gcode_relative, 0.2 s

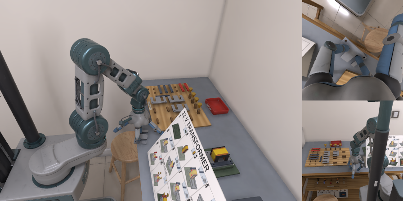R 414 197 18, 0 0 -100, 24 97 0, 32, tips 0 -26 157, 123 0 139, 0 25 156, -122 0 140. Base. Camera 355 -507 764, 13 79 -60, 99 -15 2

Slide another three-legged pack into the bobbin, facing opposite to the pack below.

G91 G1 X-4.9 Y4.0 Z0.0 A-0.1 B0.0 C5.1 S35.9
